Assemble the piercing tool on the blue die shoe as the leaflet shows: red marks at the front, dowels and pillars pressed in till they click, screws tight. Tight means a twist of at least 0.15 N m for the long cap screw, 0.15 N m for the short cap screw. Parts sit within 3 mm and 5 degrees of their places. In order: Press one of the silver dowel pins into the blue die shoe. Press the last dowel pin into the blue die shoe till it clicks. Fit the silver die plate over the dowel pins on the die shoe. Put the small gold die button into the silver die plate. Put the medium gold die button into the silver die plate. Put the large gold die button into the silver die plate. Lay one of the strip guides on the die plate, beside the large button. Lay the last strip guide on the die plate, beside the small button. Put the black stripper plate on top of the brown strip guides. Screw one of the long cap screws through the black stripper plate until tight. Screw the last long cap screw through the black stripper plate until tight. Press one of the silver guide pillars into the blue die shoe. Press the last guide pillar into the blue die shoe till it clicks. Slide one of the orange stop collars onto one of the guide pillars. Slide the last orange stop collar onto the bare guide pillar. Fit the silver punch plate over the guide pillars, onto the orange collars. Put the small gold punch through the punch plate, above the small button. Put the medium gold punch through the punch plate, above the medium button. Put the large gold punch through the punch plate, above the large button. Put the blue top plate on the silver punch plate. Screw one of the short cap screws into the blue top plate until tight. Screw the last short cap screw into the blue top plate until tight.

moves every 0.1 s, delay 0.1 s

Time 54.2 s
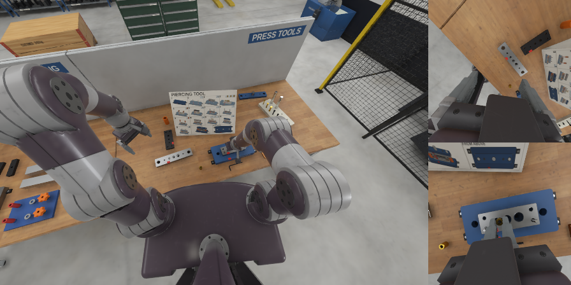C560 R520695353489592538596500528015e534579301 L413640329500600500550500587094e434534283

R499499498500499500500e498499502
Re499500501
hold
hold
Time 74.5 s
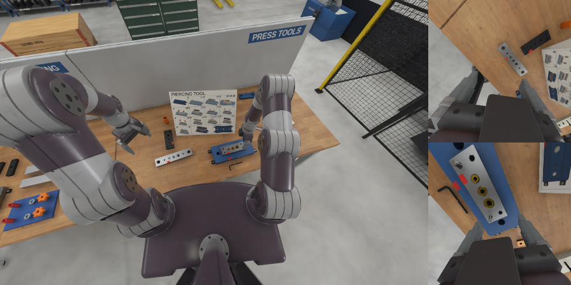C560 R545694364499600500496500600079e545573337 L413640329500600500550500587094e434534283

R557505529501499499500
R553516527501499499500
R546524523
R535524516501499499500
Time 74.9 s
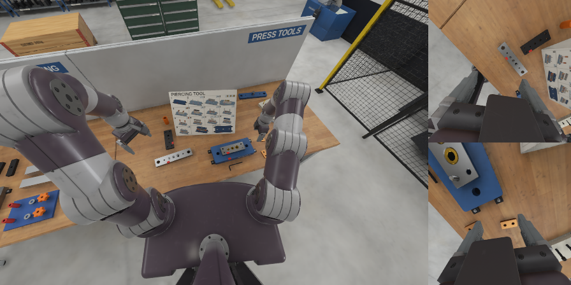C560 R568696377499600500495500600079e559582338 L413640329500600500550500587094e434534282

R523518511
R512509506
R504503502
R500501500
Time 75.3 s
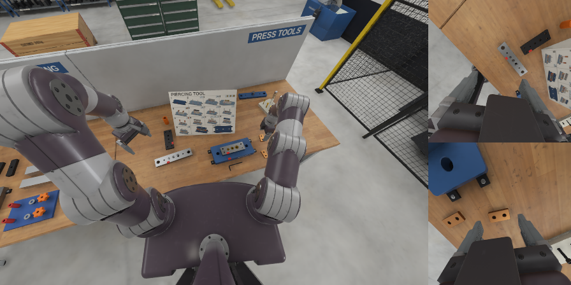C560 R579704382499600500494500600079e566593339 L413640328500600500550500587094e434534282

hold
hold
hold
hold
hold
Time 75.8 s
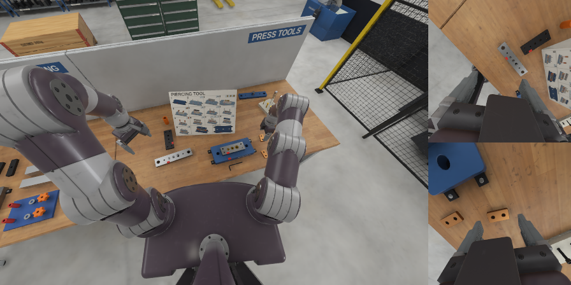C560 R580705383500600500494500600079e566594339 L413640329500600500550500587094e434534282

R499498499
hold
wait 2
R500506498500499500500
R500512497500497500500
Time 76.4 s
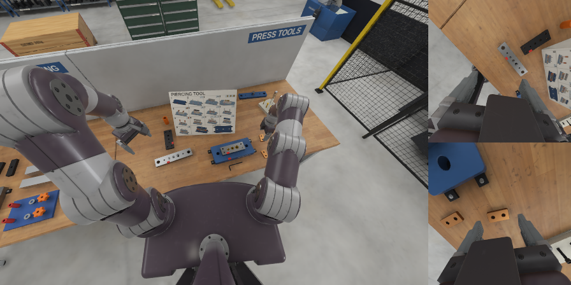C560 R580705383500600500494500600079e566594339 L413640329500600500550500587094e434534282

R500517497500497500500
R500518497500497499500
R500515498
R500510499
